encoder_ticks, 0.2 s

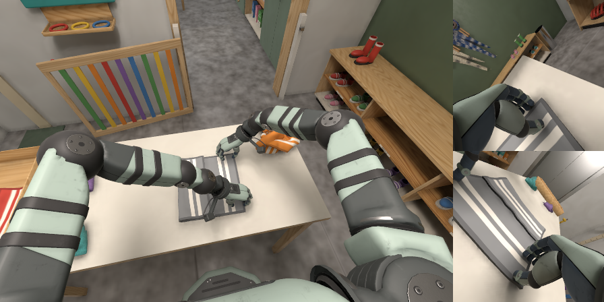R joints 88 22 48 58 13 -42 -113, 569 -117 24, 0 5 -100, 5 100 5, 29, tips 12 18 105, 18 60 106, 4 61 105, -10 60 102. L joints 95 1 46 96 6 -1 -90, 374 -111 23, 1 -5 -100, 7 100 -4, 29, tips 13 -19 105, 17 -60 105, 3 -60 105, -10 -61 102. Torso joints 747. Base. Head -12 54. Camera 127 -16 691, 57 -12 -81, -21 -98 0
3051,2302,2598,2709,2195,1569,757,29,12,18,105,18,60,106,4,61,105,-10,60,102,3133,2062,2566,3141,2114,2040,1019,29,13,-19,105,17,-60,105,3,-60,105,-10,-61,102,747,0,0,2048,1912,2662

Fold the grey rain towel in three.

3046,2298,2598,2701,2193,1567,757,30,12,18,105,18,60,106,4,61,106,-10,61,102,3130,2062,2564,3139,2112,2040,1018,29,13,-18,105,18,-60,105,3,-60,105,-10,-61,102,747,0,0,2048,1912,2662
